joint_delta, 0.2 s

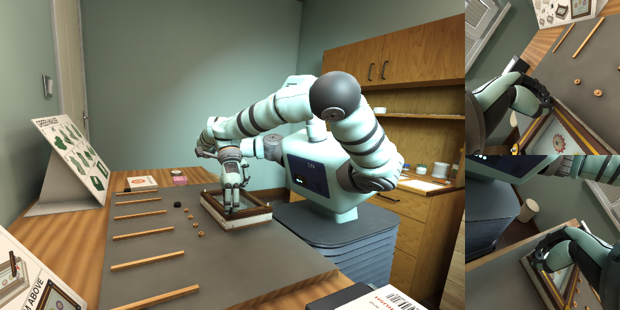R joints 90 55 -41 121 -96 94 126, 410 -46 897, 0 1 -100, -37 93 1, 15, tips 13 26 104, 20 54 105, 5 54 106. L joints 144 45 -108 103 -118 126 -70, 523 119 897, 0 1 -100, -18 -98 -1, 15, tips 14 -26 104, 20 -54 105, 5 -53 105. Torso joints 86. Base. Camera 749 594 1131, -43 -88 -19, -90 43 5

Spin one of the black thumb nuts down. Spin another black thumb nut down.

R500501500501499499505502t500499500i500502500m500501500 L500501501502500497498502t500502500i500498500m500498500 B500500500
